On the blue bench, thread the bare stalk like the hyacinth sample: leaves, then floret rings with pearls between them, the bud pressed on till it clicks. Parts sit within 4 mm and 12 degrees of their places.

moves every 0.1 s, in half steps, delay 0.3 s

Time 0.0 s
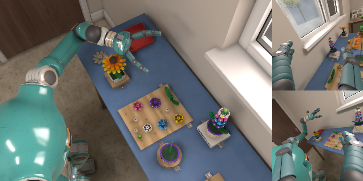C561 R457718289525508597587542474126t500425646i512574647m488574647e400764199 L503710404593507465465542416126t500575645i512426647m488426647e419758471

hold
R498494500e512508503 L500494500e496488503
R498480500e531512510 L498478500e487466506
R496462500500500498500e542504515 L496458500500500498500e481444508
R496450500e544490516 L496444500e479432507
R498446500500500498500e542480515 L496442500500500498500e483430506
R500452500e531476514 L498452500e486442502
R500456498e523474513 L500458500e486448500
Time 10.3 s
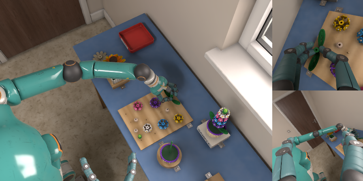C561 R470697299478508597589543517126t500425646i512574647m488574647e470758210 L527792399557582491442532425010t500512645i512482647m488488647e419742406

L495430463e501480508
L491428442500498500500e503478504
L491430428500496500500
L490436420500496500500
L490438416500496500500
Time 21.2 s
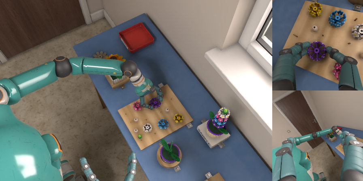C561 R470697299478507597589543517126t500425646i512574647m488574647e470758210 L507799394548582468432511428045t500531645i512473646m488467647e405750417

L505462493500494500500
L511464479500482500500
L515466462500472500500
L521458444500468500500
L523446430500472500500
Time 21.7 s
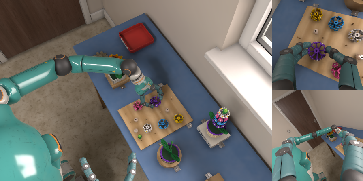C561 R470697299478507597589543517126t500425646i512574647m488574647e470758210 L507793393549582470435511425042t500531645i512476645m488467647e405748418

L522434424500480500500
L520422422500488500500e544470467
L520418424500492500500
L517418426500492500500
L515416425500492500500
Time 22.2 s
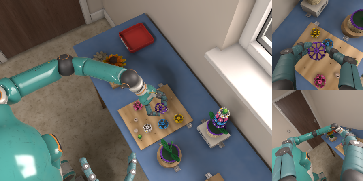C561 R470697299478507597589543517126t500425646i512574647m488574647e470758210 L513779377554582482454512412041t500530645i512477645m488467647e411743414

L512420423500494500500
L510422421500494500500
L506426420500494500500
L502432420
L499448431
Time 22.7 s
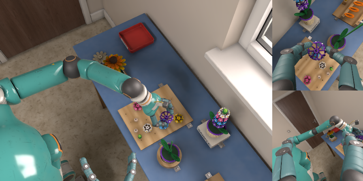C561 R470697299478507597589543517126t500425646i512574647m488574647e470758210 L517757356555582486460512409041t500530645i512477645m488467647e423731404

L496466453
L497482473
L500492488
hold
hold
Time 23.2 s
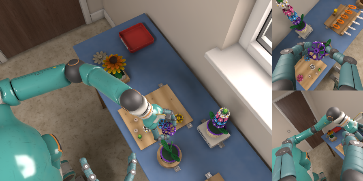C561 R470697299478507597589543517126t500425646i512574647m488574647e470758210 L518743339556582487462512408041t500530645i512477645m488467647e431720392

hold
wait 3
L504502482506498499500
L508504465512496498500
L512506455517496496500
L511508459517496494500e514494449
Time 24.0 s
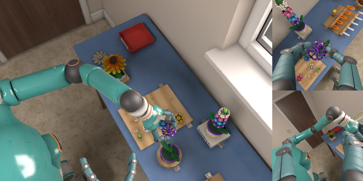C561 R470697299478508597589543517126t500425646i512574647m488574647e470758210 L518742338556582488462512408041t500530645i512477645m488467647e431719391

L507510473513496496500
L501512490504498499500
L500514500
L500516500
L500524498i500502500m500514497
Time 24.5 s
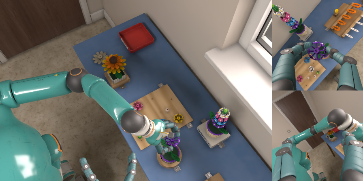C561 R470697299478507597589543517126t500425646i512574647m488574647e470758210 L520745329559581500466525409041t500530645i512477645m488467647e435717380

L500532498
L500544500
L500554502
L500560500
L500558500
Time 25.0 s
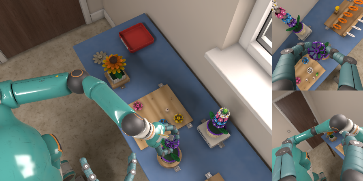C561 R470697299478508597589543517126t500425646i512574647m488574647e470758210 L520751329559581500466525409041t500530645i512478645m488467647e435720380

L498558500
L498556500
L500550500
L500538500
L500522500
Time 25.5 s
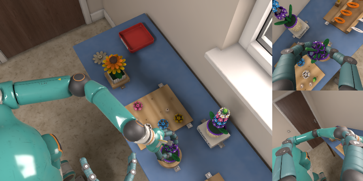C561 R470697299478508597589543517126t500425646i512574647m488574647e470758210 L520767329559581500466525409041t500530645i512478645m488467647e434728381

hold
hold
hold
Lt500495500i500501500m500507499
Lt500500499i500501500m500501500
Lt500501500i500498500m500498500
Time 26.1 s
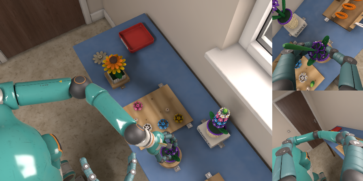C561 R470697299478508597589543517126t500425646i512574647m488574647e470758210 L520774329559581499466524409041t500530645i512478645m488467647e433733381

Lt500502500i500497500m500497500
Lt500503500i500495500m500496500
Lt500508500i500487501m500493500
Lt500508500i500485501
Lm500497500
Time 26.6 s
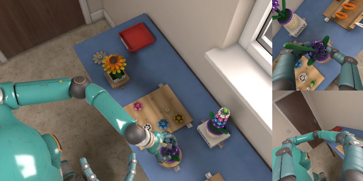C561 R470697299478508597589543517126t500425646i512574647m488574647e470758210 L520774329559581499466524409046t500533645i512476645m488464647e433733381

Lt500503500i500493500
hold
hold
hold
L493484505t500491500i500509500m500508499
L482468512502500500500t500488500i500512500m500512499
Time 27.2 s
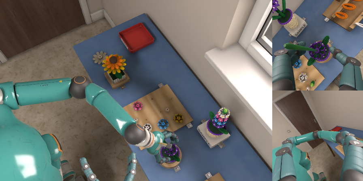C561 R470697299478507597589543517126t500425646i512574647m488574647e470758210 L520774329559581499466524409065t500541645i512460646m488459647e433733381

L462462528t500488500i500512500m500512500e489496543
L442474543500500502500t500488500i500512500m500512500
L434502562498500504500t500493500i500507500m500507500
L436526575499500506500t500494499i500505499
L437544581499498506500t500498500i500503500m500502500
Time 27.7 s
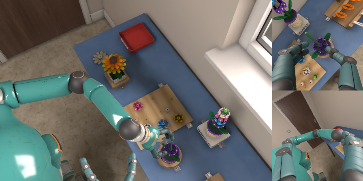C561 R470697299478507597589543517126t500425646i512574647m488574647e470758210 L514768333559581500466525410042t500530645i512471646m488470646e432731386

L438548579499498506500i500501500m500501500
L440552579t500491497i500507498m500507498
L444554580500500504500t500498500i500502500m500503500
L448554576498500504500t500497500i500503500m500503500e428532560
L455548569500500504500t500492498i500507499m500507499e434528548
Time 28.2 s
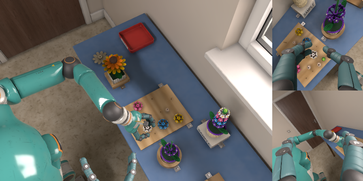C561 R470697299478507597589543517126t500425646i512574647m488574647e470758210 L497776353555583500465523409028t500523645i512478646m488476646e419738408

L468536550t500500501i500500501m500501500
L478524532500500502500t500504502i500498501m500499501
L490512517t500507502i500496501
L497504506m500498501
hold
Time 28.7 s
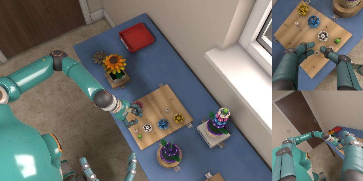C561 R470697299478508597589543517126t500425646i512574647m488574647e470758210 L485788370553585499465521409016t500516644i512483646m488483645e401745422

hold
L500500500
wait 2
L500512502
L500524504
L500532502
L500532502
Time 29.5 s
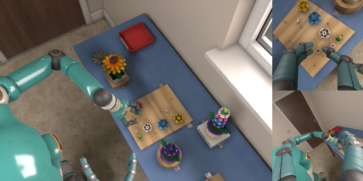C561 R470697299478508597589543517126t500425646i512574647m488574647e470758210 L484789371553585499465521409024t500522645i512480646m488480647e399745424

L500530502
L500524502
L500514502
hold
L500502500
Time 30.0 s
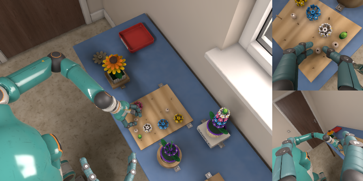C561 R470697299478508597589543517126t500425646i512574647m488574647e470758210 L484797372553585499465521409024t500522645i512480646m488480647e398749423

hold
Lt500496500i500504500m500504500
Li500505500m500505500
Lt500496500m500505500
L500500500t500496500i500505500m500505500
Lt500496500i500504500
Lt500498499i500502499m500503499
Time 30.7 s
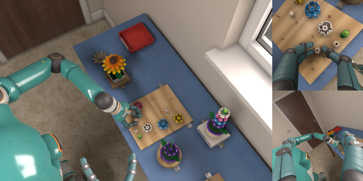C561 R470697299478508597589543517126t500425646i512574647m488574647e470758210 L484799372553585499465521409019t500519645i512483647m488483647e397750423

Lt500495498i500503499m500505498
Lt500497498i500502499m500504498
Lt500496499m500504499
hold
L500498500m500505498
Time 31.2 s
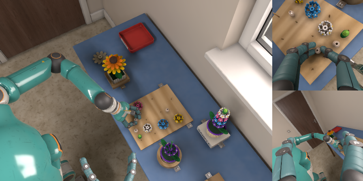C561 R470697299478507597589543517126t500425646i512574647m488574647e470758210 L483799372553585499465521409011t500515645i512488646m488486647e397750423

L500484500i500502500m500506498
L502468498t500496499
L507446491
L515430480500502500500m500507498
L524418469500504500500i500501500
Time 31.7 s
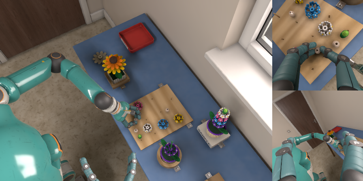C561 R470697299478508597589543517126t500425646i512574647m488574647e470758210 L483797372553585499465521409009t500514645i512489645m488486647e397749423

L531418460500504502500
L536420452500504502500
L537422448500506500500m500506498
L537426444
L540430438500504500500
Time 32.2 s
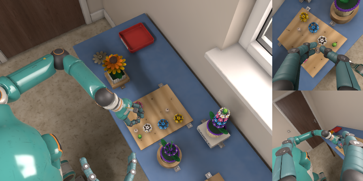C561 R470697299478508597589543517126t500425646i512574647m488574647e470758210 L488779366553585498463521410008t500514645i512491645m488487647e406740420

L544436435498504500500t500497499i500499500
L548440436500504500500
L552444436500506498500
L554444438500506498500
L553450444500504500500
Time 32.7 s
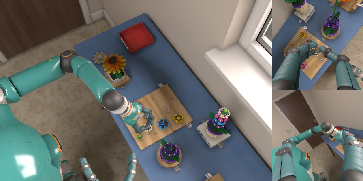C561 R470697299478508597589543517126t500425646i512574647m488574647e470758210 L499759351552585495459520411008t500514645i512491645m488487647e421728408

L548456452500504500500
L537468464
L523480479498502498500t500496499i500501500
L511490491
hold
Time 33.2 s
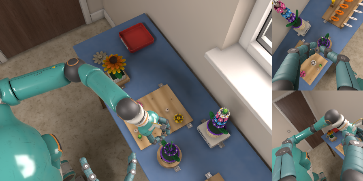C561 R470697299478508597589543517126t500425646i512574647m488574647e470758210 L514745335552585493455520413009t500514645i512491645m488487647e432716389

L502500500
hold
Lt500497499i500499500m500505498
hold
Lm500505499
hold
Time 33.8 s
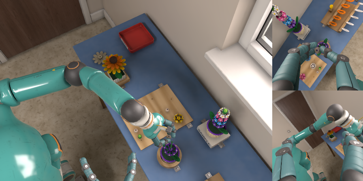C561 R470697299478508597589543517126t500425646i512574647m488574647e470758210 L517742332553585492454520413008t500514645i512491645m488486647e433714385

hold
L511504491504502500500m500505498
L520506484508502503500t500498499
L516508486i500499500
L509510493504500500500
L502514498t500497499
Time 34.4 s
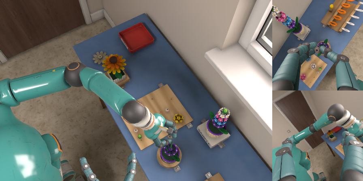C561 R470697300478508597589543517126t500425646i512574647m488574647e470758210 L519743331552585493454522414009t500514645i512490645m488486647e434713384

L500514500t500496498i500501500m500505498
L500516500t500495498i500502500m500506498
L500518500
L500530500m500507498e500526504
L500544500
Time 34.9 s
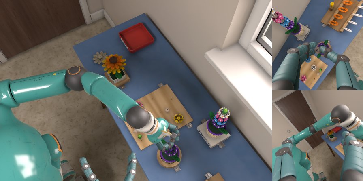C561 R470697299478508597589543517126t500425646i512574647m488574647e470758210 L520746330551586496453524415009t500514645i512490646m488487647e435713379

L500554500
L500552500t500496499m500506498
L500556500i500499500
L500554500t500497499m500505498
L500546500
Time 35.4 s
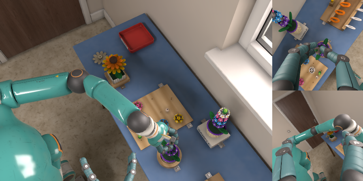C561 R470697299478508597589543517126t500425646i512574647m488574647e470758210 L520757330551586495453523415008t500514645i512492645m488487647e435719380

L498534500i500499500
L498518500t500497499
hold
L500502500
hold
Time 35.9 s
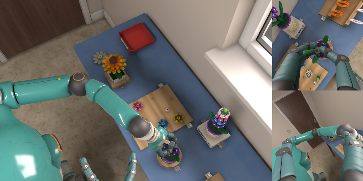C561 R470697299478508597589543517126t500425646i512574647m488574647e470758210 L520769330551586495453523415009t500514645i512491645m488487647e434726381

Lm500504498
Lt500499500m500501500
Lt500501500i500499500m500499500
Lt500502500i500498500m500498500
Lt500504500i500496500m500497500
Lt500505500i500495500m500496500
Lt500507500i500490501m500492500
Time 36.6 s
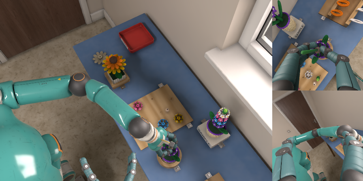C561 R470697299478508597589543517126t500425646i512574647m488574647e470758210 L520769330551586495453523415010t500515646i512490646m488486648e434727381

Lm500494499
hold
hold
Li500498500
hold
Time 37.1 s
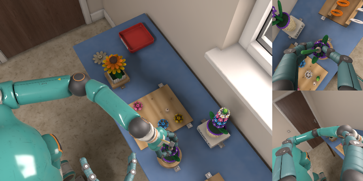C561 R470697299478508597589543517126t500425646i512574647m488574647e470758210 L520769330551586495453523415025t500522646i512481646m488479647e434727381

hold
L491492509498498498500t500508500i500491500m500492500
L481486520t500513500i500487500m500487500
L468482534498496498500m500489500
L454484545496494500500
L449502556492490499500e465526574
L454524565488486497500
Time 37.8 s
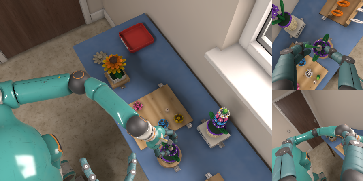C561 R470697299478507597589543517126t500425646i512574647m488574647e470758210 L518768332552585495454523414042t500530646i512471647m488471647e433727384

L469540573492490497500
L487550575498496500500
L509560570496494500500
L527564562492490499500
L534562553492488499500
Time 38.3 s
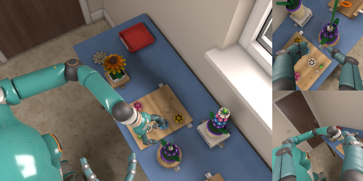C561 R470697299478508597589543517126t500425646i512574647m488574647e470758210 L507770347555583494463519409054t500536646i512465646m488465647e423734403

L535554545492488497500
L527540530494490497500
L518524518496494498500
L509512507
hold
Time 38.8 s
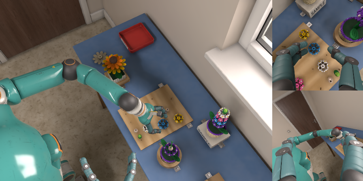C561 R470697299478508597589543517126t500425646i512574647m488574647e470758210 L513786363556582494471513405054t500536646i512465646m488465647e418742408

L500500500
L500500500
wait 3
L502512500
L502524502
L501532504
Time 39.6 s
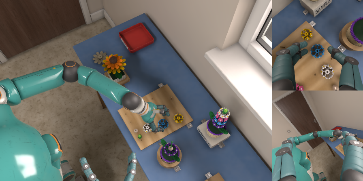C561 R470697299478508597589543517126t500425646i512574647m488574647e470758210 L515790366557582494473512404054t500536646i512465646m488465647e417744407

L502532502
L500530500
L498524500
L500512500
hold
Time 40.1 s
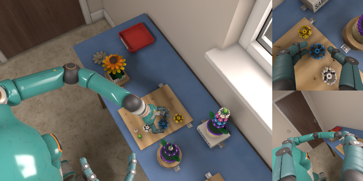C561 R470697299478508597589543517126t500425646i512574647m488574647e470758210 L516796366557582494473512404054t500536646i512465646m488465647e417746406

L500502500
hold
Lt500496500i500504500m500504500
Lt500493500i500507500m500507500
Lt500496500i500503500m500503500
Lt500492498i500506499m500506499
Lt500489497i500508498m500509498
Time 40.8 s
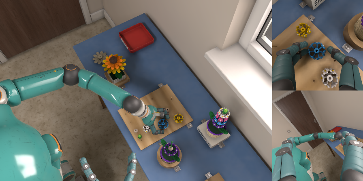C561 R470697299478508597589543517126t500425646i512574647m488574647e470758210 L515798366557582494473512404051t500535646i512467647m488467647e417748405

hold
Lt500490498i500506499m500511498
Lm500512498
L500498500m500513498
L500484500
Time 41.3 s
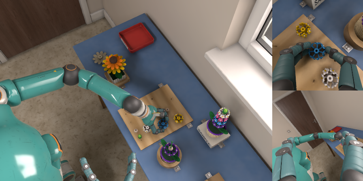C561 R470697299478507597589543517126t500425646i512574647m488574647e470758210 L515799366557582494473512404040t500529644i512476645m488468647e417748405

L502466498
L505444489500508500500t500490498i500502500m500514497
L505430478500518500500
L508422469500526500500
L511420461500532500500e519462490
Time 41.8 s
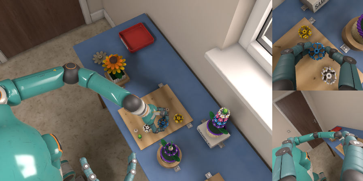C561 R470697299478508597589543517126t500425646i512574647m488574647e470758210 L516794366557582494473512405038t500528645i512477645m488469647e417746406

L511420457500534502500
L511424457500536502500
L511422457500536500500
L511420457498536500500
L511420457498534500500
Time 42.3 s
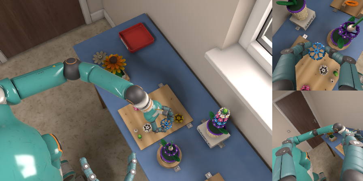C561 R470697299478507597589543517126t500425646i512574647m488574647e470758210 L518773356553582479448512415038t500528645i512478645m488469647e422736405

L511422457500534500500
L511428461500532498500
L508438465500530498500
L507456475500522500500
L504470484500514500500
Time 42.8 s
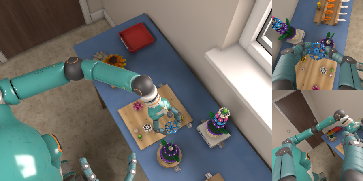C561 R470697299478507597589543517126t500425646i512574647m488574647e470758210 L521752344544582463424512436038t500528645i512478645m488469647e429723396

L503486494
L500494498500502500500
hold
L500500500
hold
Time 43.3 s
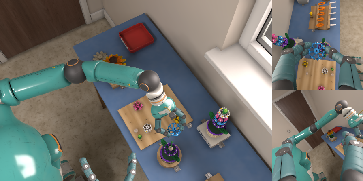C561 R470697299478508597589543517126t500425646i512574647m488574647e470758210 L522743339538582457415512448038t500528645i512478645m488469647e432715388

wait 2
L496502483500498498500
L492504467499496496500
L489508456499494494500
L489508460499494494500
L493510475
L499512492
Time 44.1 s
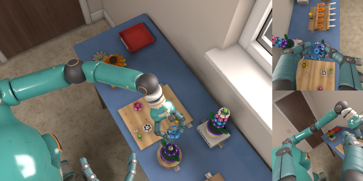C561 R470697299478508597589543517126t500425646i512574647m488574647e470758210 L522743335540581457416513447038t500528645i512478645m488469647e432716389

L500514498
L500516500
L500524500
L500532500
L500546500
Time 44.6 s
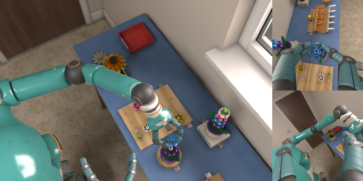C561 R470697299478508597589543517126t500425646i512574647m488574647e470758210 L520746330543580458418515445038t500528645i512478645m488469647e432719389

L500554500
L500558500
L500556500
L500550500
L500538500e496528498
